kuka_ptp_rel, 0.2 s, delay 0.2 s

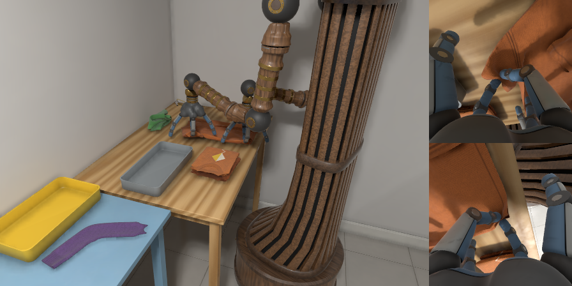R joints -21 -12 -27 114 -6 -103 -86, 302 60 832, 0 0 -100, -68 73 0, 1, tips 0 -12 174, 116 0 177, 0 9 173, -116 0 177. L joints 15 1 -20 105 0 -105 141, 539 208 849, 0 0 -100, 73 -69 0, 1, tips 0 11 174, 116 0 177, 0 -9 173, -116 0 177. Torso joints 529. Base. Camera -483 1291 1580, 55 -69 -47, -77 -63 2

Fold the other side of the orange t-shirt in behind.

R: PTP_REL {A1 0.16, A2 -0.29, A3 0.50, A4 0.62, A5 -0.04, A6 -0.31, A7 -0.72}
R: GRIP(0.0)
L: PTP_REL {A1 -0.73, A2 0.93, A3 -0.63, A4 0.31, A5 0.36, A6 -1.11, A7 -0.15}
L: GRIP(0.0)
